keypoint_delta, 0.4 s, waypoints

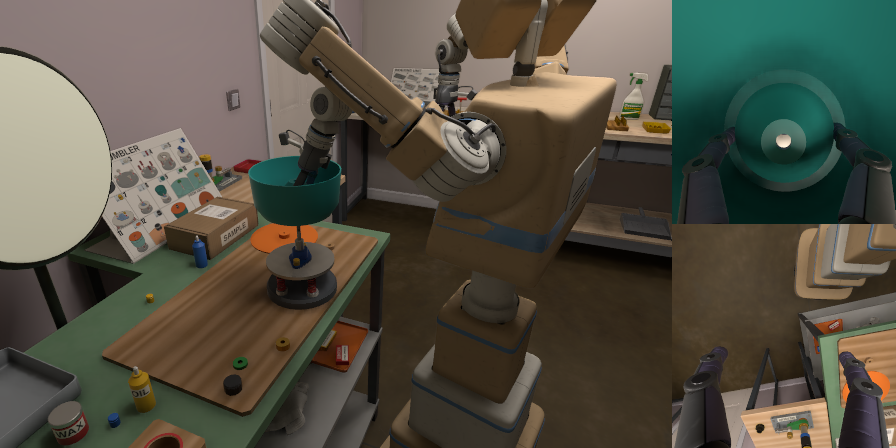R 323 339 1288, 0 100 0, -62 0 -79, 126, tips 0 -74 146, 0 74 147. L -92 386 900, -35 93 10, 28 0 96, 105, tips 0 61 147, 0 -60 147. Base. Camera 1495, -1 45 90, 100 1 0

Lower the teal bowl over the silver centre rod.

R500500500 L500577500497500485505500514t500463498i500555492 B500500500
